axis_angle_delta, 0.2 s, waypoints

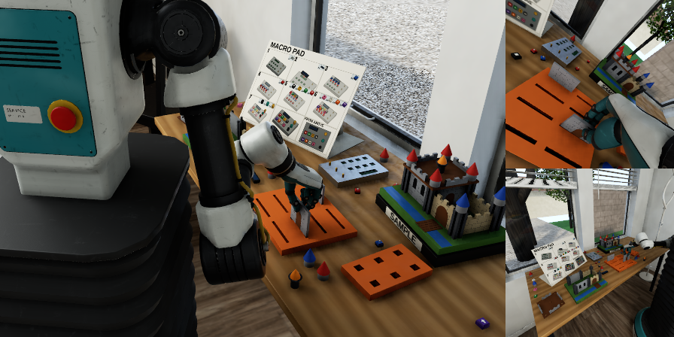R 302 -388 79, 0 0 -100, 44 -90 0, 2, tips 15 39 124, 24 55 125, 6 55 125, -10 40 60, -21 40 54. Base. Camera -653 -355 728, 86 7 -50, 9 -100 0

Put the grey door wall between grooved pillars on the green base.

position: 1.0 0.8 2.6; rotation: 0.02 0.04 1.00 2.8; gripper: 0.0; thumb: 0.1 1.2 -0.4; index: -0.1 -0.5 -0.2; middle: 0.0 -0.6 -0.3; ring: 0.0 0.1 -0.3; little: 0.0 0.0 -0.2
base: 0.0 0.0 0.0
